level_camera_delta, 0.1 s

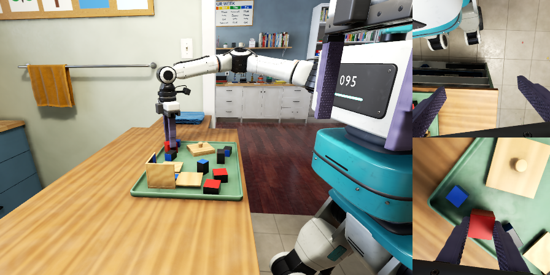R -145 302 807, 0 100 -1, 47 -1 -88, 41. L 204 82 290, 0 100 0, 9 0 -100, 128. Base. Camera 350, 0 33 94, 100 1 0

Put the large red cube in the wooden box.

R500496500500500500496 L500500500 B500500500
